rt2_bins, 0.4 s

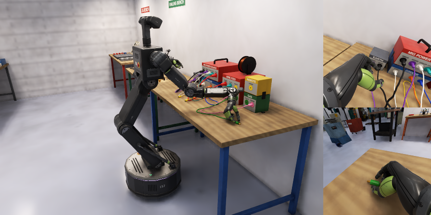R 413 -621 825, 12 -66 -74, -98 -19 1, 12, tips 15 27 124, 15 66 125, 6 43 74, -10 40 66, -22 39 60. L 461 352 1017, 42 -66 -62, -85 -53 -1, 19, tips 15 -23 124, 15 -70 126, 6 -43 74, -10 -40 66, -21 -39 60. Base. Camera -506 -1799 1457, 31 89 -34, 94 -34 -5

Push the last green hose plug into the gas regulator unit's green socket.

0 128 128 120 128 128 128 221 128 128 128 128 128 128 128 128 128 128 128 128 128 128 128 128 128 128 128 128 128 206 128 128 128 128 128 128 128 128 128 128 128 128 128 128 128 128 128 128
